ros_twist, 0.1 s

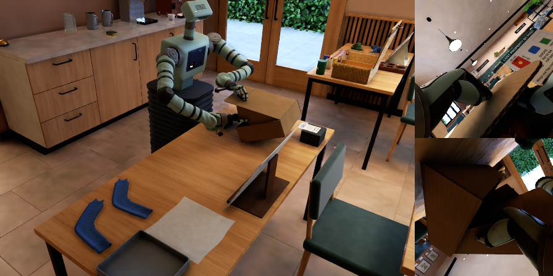R 587 -184 145, 99 11 11, -11 99 0, 0, tips 13 32 104, 16 41 104, 4 41 104. L 521 -117 223, 68 -19 -71, -68 19 -71, 0, tips 11 -40 102, 18 -42 105, 3 -43 106. Base. Camera 1295 -1673 968, -47 73 -50, 83 56 2

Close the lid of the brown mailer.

right_twist: {linear: {x: 0.000, y: 0.000, z: 0.000}, angular: {x: 0.00, y: 0.00, z: 0.00}}
right_gripper: {position: 0.000}
right_thumb: {thumb_x: 0.000, thumb_y: 0.000, thumb_z: 0.000}
right_index: {index_x: 0.000, index_y: 0.000, index_z: 0.000}
right_middle: {middle_x: 0.000, middle_y: 0.000, middle_z: 0.000}
left_twist: {linear: {x: -0.005, y: 0.003, z: 0.038}, angular: {x: 0.16, y: 0.40, z: -0.01}}
left_gripper: {position: 0.000}
left_thumb: {thumb_x: 0.000, thumb_y: 0.000, thumb_z: 0.000}
left_index: {index_x: 0.000, index_y: 0.000, index_z: 0.000}
left_middle: {middle_x: 0.000, middle_y: 0.000, middle_z: 0.000}
cmd_vel: {linear: {x: 0.000, y: 0.000}, angular: {z: 0.00}}
